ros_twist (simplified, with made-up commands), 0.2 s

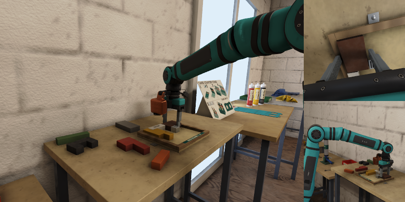R 637 -281 886, 1 0 -100, -100 3 -1, 68. Camera 187 400 1132, 64 -75 -17, -76 -65 3

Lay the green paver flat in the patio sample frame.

twist: {linear: {x: 0.010, y: 0.017, z: 0.084}, angular: {x: 0.01, y: 0.01, z: -0.02}}
gripper: {position: 0.058}
